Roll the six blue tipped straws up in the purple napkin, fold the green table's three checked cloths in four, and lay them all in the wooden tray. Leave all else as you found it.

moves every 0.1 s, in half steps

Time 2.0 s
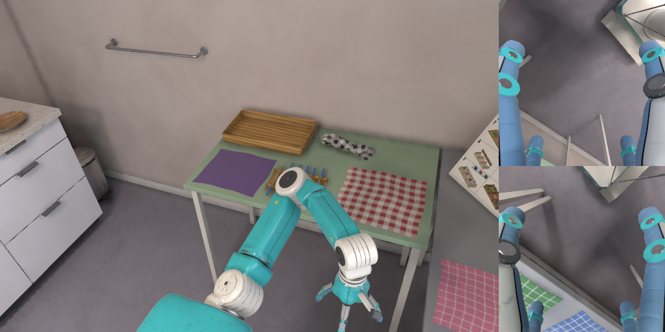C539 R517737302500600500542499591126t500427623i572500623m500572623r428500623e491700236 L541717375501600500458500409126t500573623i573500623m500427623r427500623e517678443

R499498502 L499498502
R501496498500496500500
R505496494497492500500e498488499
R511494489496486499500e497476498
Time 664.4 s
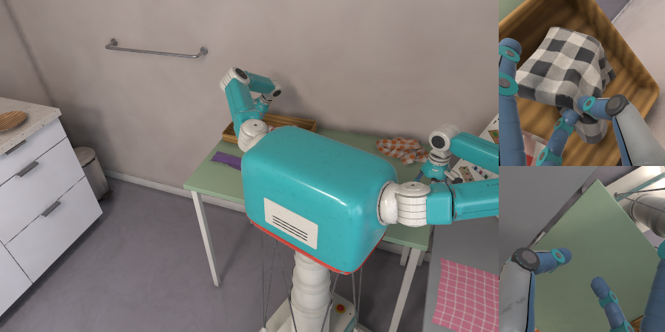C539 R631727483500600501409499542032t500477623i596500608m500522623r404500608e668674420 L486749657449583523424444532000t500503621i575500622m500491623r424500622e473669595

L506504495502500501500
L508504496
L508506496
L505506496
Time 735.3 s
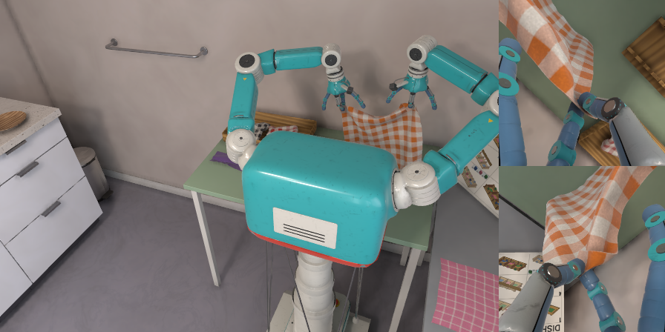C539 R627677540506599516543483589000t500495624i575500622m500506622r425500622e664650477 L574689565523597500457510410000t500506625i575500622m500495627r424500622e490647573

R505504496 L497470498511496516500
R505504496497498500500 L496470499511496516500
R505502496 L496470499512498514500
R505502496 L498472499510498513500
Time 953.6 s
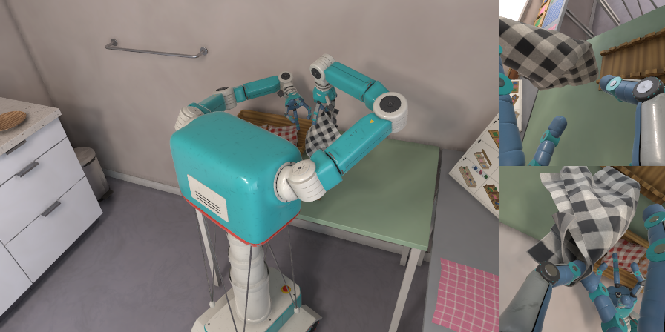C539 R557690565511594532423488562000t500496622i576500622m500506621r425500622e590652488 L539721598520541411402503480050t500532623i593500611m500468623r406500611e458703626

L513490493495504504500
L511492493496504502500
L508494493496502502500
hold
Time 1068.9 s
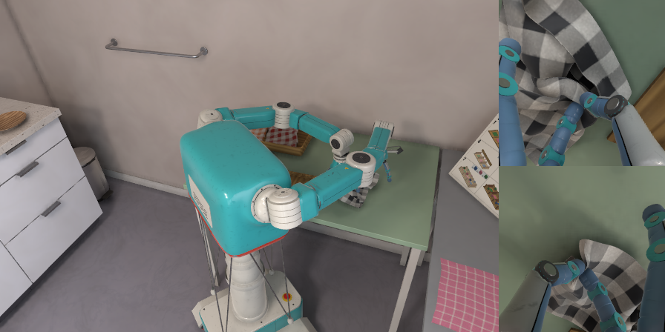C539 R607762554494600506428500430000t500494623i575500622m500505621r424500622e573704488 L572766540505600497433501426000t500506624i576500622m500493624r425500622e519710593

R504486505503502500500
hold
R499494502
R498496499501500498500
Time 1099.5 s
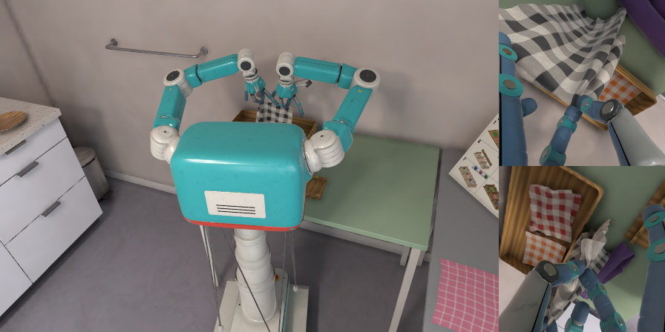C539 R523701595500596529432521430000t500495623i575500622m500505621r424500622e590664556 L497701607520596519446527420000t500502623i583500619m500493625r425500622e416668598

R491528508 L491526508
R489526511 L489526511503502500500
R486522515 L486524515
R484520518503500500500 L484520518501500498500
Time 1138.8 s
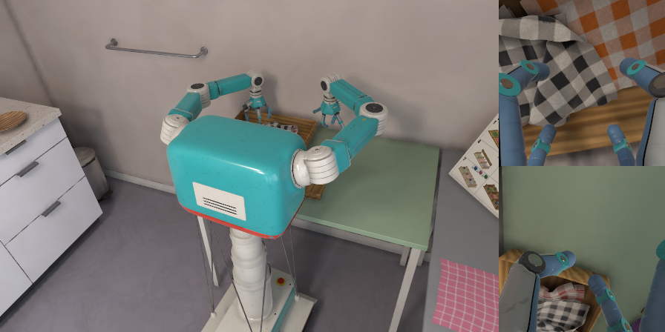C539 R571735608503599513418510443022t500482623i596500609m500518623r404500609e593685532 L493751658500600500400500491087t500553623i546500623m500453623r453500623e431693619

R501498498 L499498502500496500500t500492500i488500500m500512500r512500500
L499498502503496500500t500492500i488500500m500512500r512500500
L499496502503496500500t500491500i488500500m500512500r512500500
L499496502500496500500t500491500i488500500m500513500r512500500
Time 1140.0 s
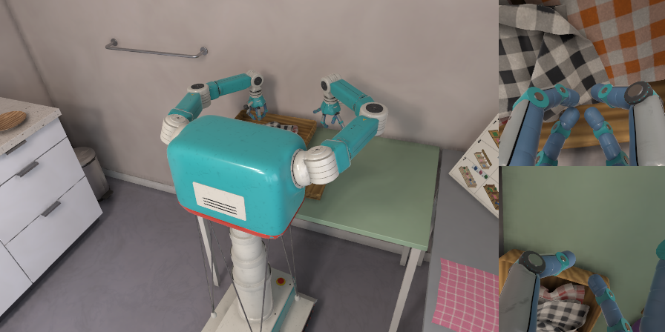C539 R571735608503599513418510443022t500482623i596500609m500518623r404500609e593685532 L493752659501600501401501484021t500521622i513500620m500487621r486500621e431694619

Lt500501502i507500503m500493503r493500503
Lt500499500i500500501m500499500r501500500
Lt500502502i507500503m500492503r492500503
L500496500500498500500
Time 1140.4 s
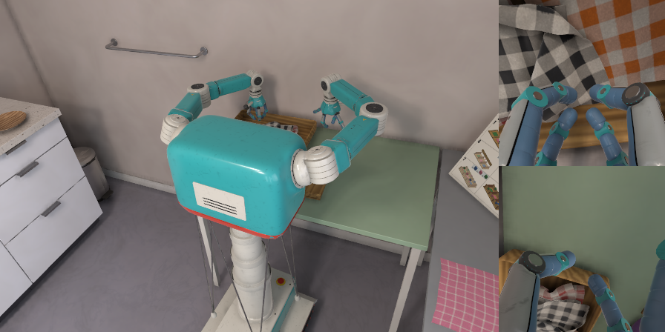C539 R571735608503599513418510443022t500482623i596500609m500518623r404500609e593685532 L493752659501600501401501483023t500520622i517500622m500483622r483500622e431694619

L499498502
L500498503500496500500
L502500504500494500500
L501500506500494500500
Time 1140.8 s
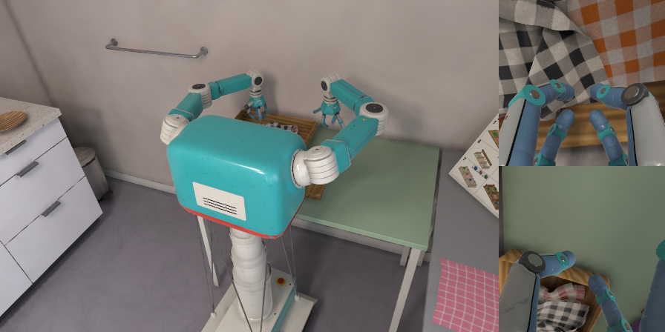C539 R571735608503599513418510443022t500482623i596500609m500518623r404500609e593685532 L493752661501600501402501480026t500520623i519500623m500480623r480500623e433694619

L499502507500492500500
L499502507502492501500
L501502508502492501500
L501502508500492500500
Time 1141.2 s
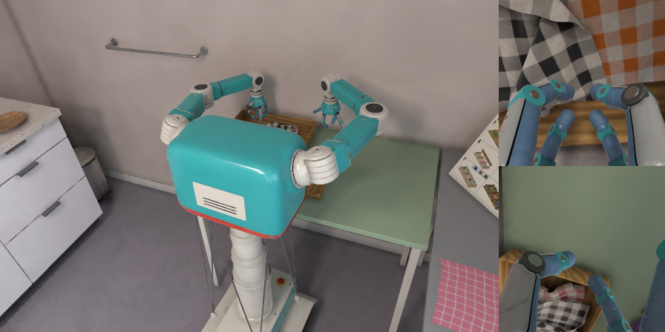C539 R571735608503599513418510443022t500482623i596500609m500518623r404500609e593685532 L493753663500600502403501474026t500520623i519500623m500480623r480500623e435694618

L499502507500492500500
L498502509501492498500
L500502510501492498500
L501502508500490500500
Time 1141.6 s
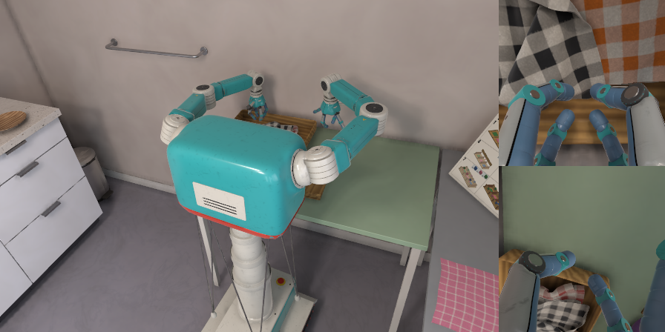C539 R571735608503599513418510443022t500482623i596500609m500518623r404500609e593685532 L493755665501600502405501468026t500520623i519500623m500480623r480500623e437695617

L502500507500492500500
L499502507500492500500
L498504509500492500500
L501506508500492500500
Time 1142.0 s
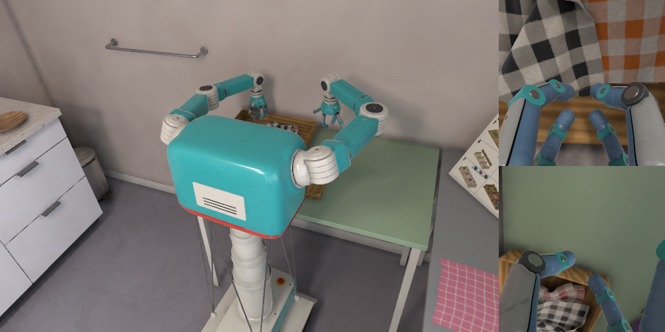C539 R571735608503599513418510443022t500482623i596500609m500518623r404500609e593685532 L493756667501600501407501462026t500520623i519500623m500480623r480500623e440695616

L501510508500494500500
L499514507500496500500
L498514506502496501500
L499512504502496501500
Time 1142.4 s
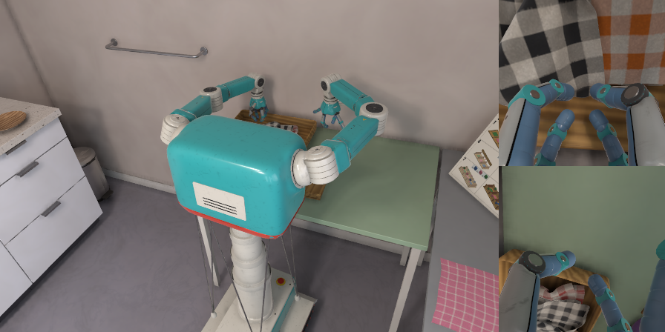C539 R571735608503599513418510443022t500482623i596500609m500518623r404500609e593685532 L494759669500600502409501458026t500520623i519500623m500480623r480500623e444697615

L499510504
L500504503501498498500
hold
hold
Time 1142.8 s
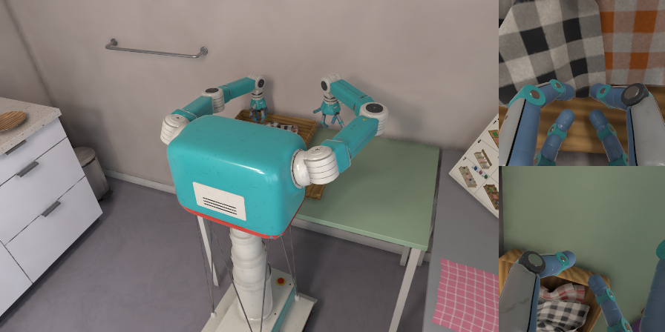C539 R571735608503599513418510443022t500482623i596500609m500518623r404500609e593685532 L494761669501600502410501457026t500520623i519500623m500480623r480500623e446698614

hold
R498496499 L498496499
R498494499e500504500 Le499500502
Re502510501 Le492506507
Re502514501 Le487512510
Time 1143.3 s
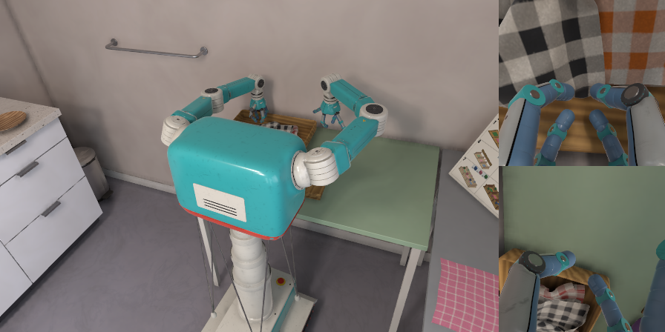C539 R571734608503599513418510443022t500482623i596500609m500518623r404500609e593686532 L494761669500600502410501457026t500520623i519500623m500480623r480500623e445698615

Re502516501 L500494497e487518513
Re500516503 Le489518511
Re500516503 L498496499e491516508
R498498499e500516503 Le492514507
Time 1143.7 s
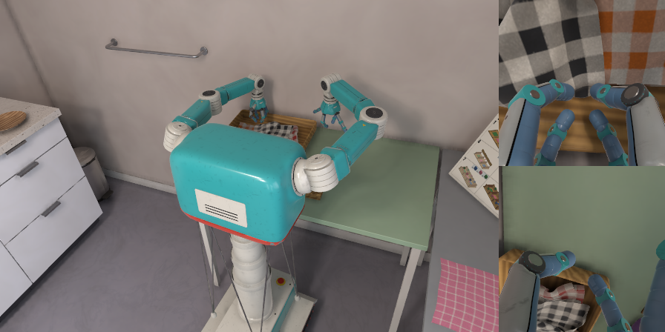C539 R571734608503599513418510443022t500482623i596500609m500518623r404500609e593689532 L494761670501600502410501457026t500520623i519500623m500480623r480500623e442702617

Re500514503 L500498497e495512506
Re502508501 Le496508505
hold
hold
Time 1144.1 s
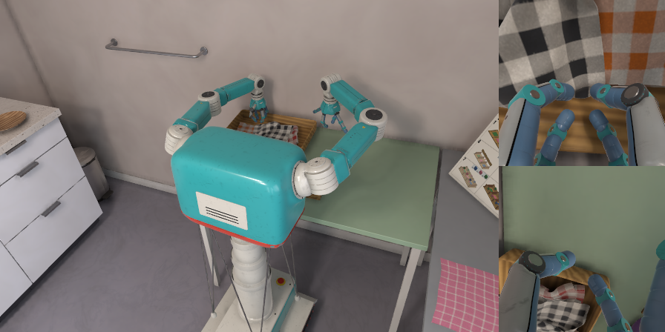C539 R571734608503599513418510443022t500482623i596500609m500518623r404500609e593691533 L494761670501600502410501457026t500520623i519500623m500480623r480500623e441703618

hold
hold
hold
L500500500
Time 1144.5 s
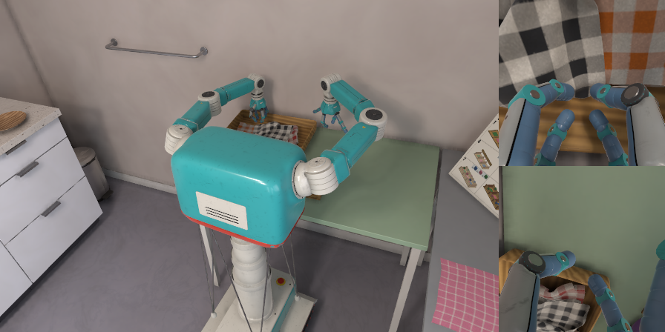C539 R571735608503599513418510443022t500482623i596500609m500518623r404500609e593691533 L494761670501600502410501457026t500520623i519500623m500480623r480500623e441703618

hold
L500502503503500500500
L501504506504500498500
L501506506504500498500
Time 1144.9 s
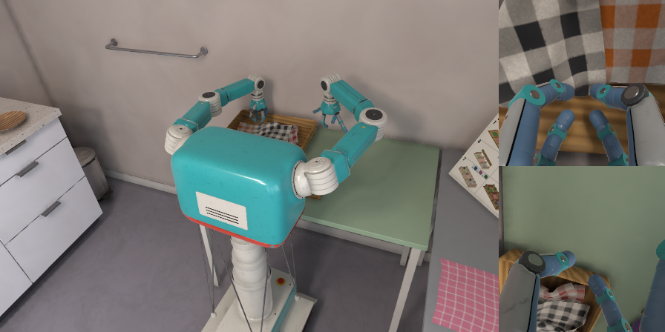C539 R571735608503599513418510443022t500482623i596500609m500518623r404500609e593691533 L494762671501600504410503457026t500520623i519500623m500480623r480500623e442704617

L502506504505500496500
L502506504507500498500
L499506504506498499500
L501506506504498498500
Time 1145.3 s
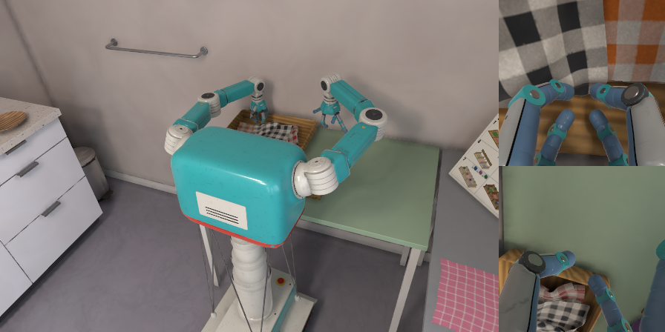C539 R571735608503599513418510443022t500482623i596500609m500518623r404500609e593691533 L494764672503600508410506457026t500520623i519500623m500480623r480500623e441705618

L501506506
L500506503503500500500
L502506501
L500506503
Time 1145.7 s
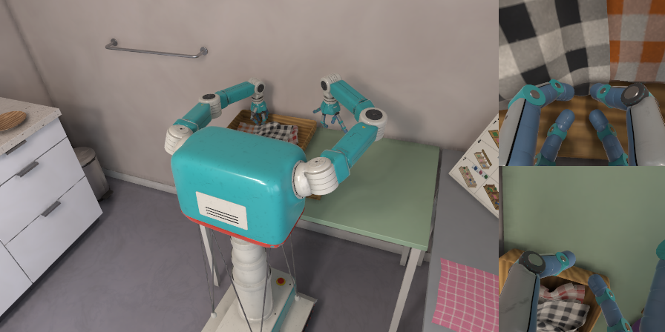C539 R571735608503599513418510443022t500482623i596500609m500518623r404500609e593691533 L495766673503600509410507457026t500520623i519500623m500480623r480500623e442706617

L499508502
L500506500
L500504500
hold
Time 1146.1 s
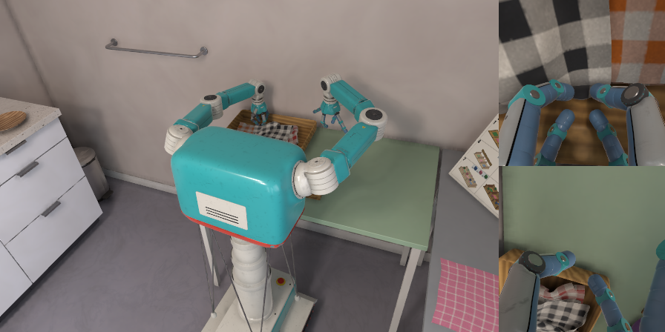C539 R571735608503599513418510443022t500482623i596500609m500518623r404500609e593691533 L495768674503600509410507457026t500520623i519500623m500480623r480500623e443707617

hold
hold
L498498499
L498502499
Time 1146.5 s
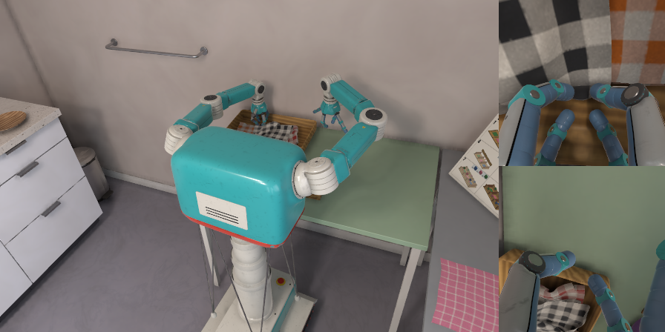C539 R571735608503599513418510443022t500482623i596500609m500518623r404500609e593691533 L495768674503600509410507457026t500520623i519500623m500480623r480500623e443707617

L500504500
L500502500
L500502497
L498502499
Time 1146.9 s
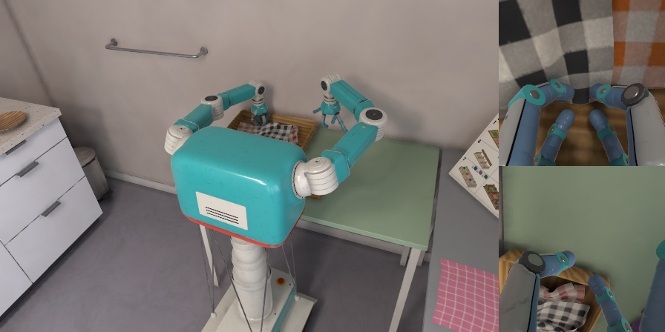C539 R571735608503599513418510443022t500482623i596500609m500518623r404500609e593691533 L495769674503600509410507457026t500520623i519500623m500480623r480500623e444708616

L498504499
hold
hold
L500504500t500501501i501500500
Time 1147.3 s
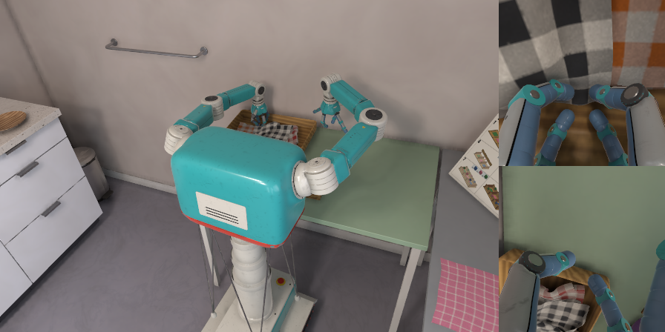C539 R571735608503599513418510443022t500482623i596500609m500518623r404500609e593691533 L495770674503600509410507457025t500519622i519500623m500480623r480500623e444708616

hold
hold
Lt500502501i501500501
hold
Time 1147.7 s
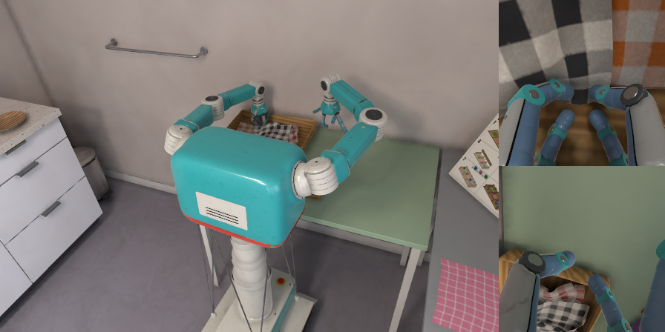C539 R571735608503599513418510443022t500482623i596500609m500518623r404500609e593691533 L495770674503600509410507457025t500519623i520500623m500480623r480500623e445708616

hold
Lt500503502
Lt500497501i495500500m500505500r505500500
Lt500496501
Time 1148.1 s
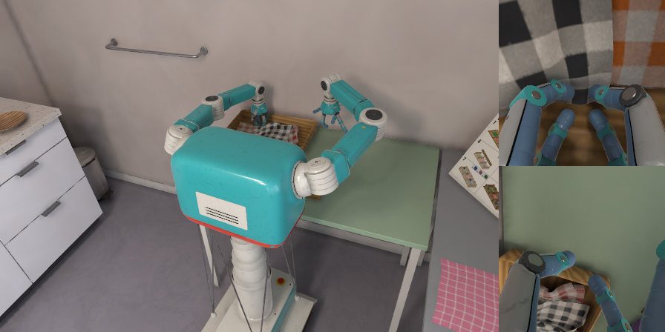C539 R571735608503599513418510443022t500482623i596500609m500518623r404500609e593691533 L495770674503600509410507457021t500517623i518500623m500482623r482500623e445708616

Lt500495500i494500500m500505500r505500500
Lt500495500i494500500m500506500r506500500
Lt500495500i494500500m500506500r505500500
Li494500500m500506500r506500500
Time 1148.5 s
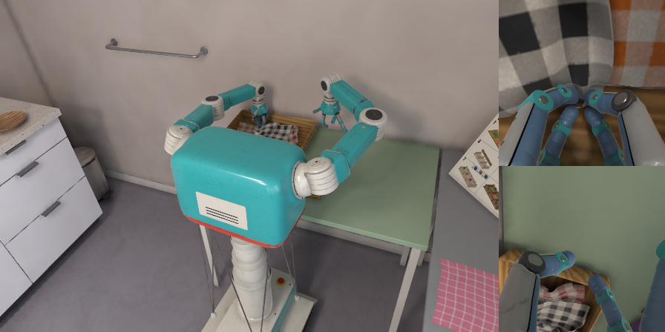C539 R571735608503599513418510443022t500482623i596500609m500518623r404500609e593691533 L495770674503600509410507457011t500511623i513500624m500486625r488500624e445708616

Lt500495500i494500500m500507499r506500500
Lt500495500i499500499m500509499r506500500
Lt500494500m500505498r507500500
Lt500493499r508500501
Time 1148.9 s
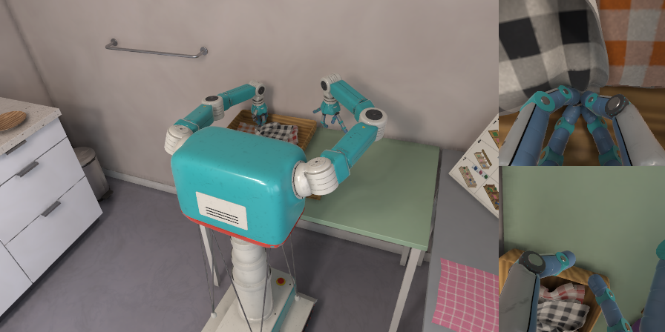C539 R571735608503599513418510443022t500482623i596500609m500518623r404500609e593691533 L495770674503600509410507457004t500507624i512500624m500490625r493500625e444708616

Lt500499499i499500499r509500500
L498506499t500494496i491500496m500511495r512500495
L498506499t500486491i481500489m500521488r520500484
L500504497t500478486i473500481m500529479r528500474
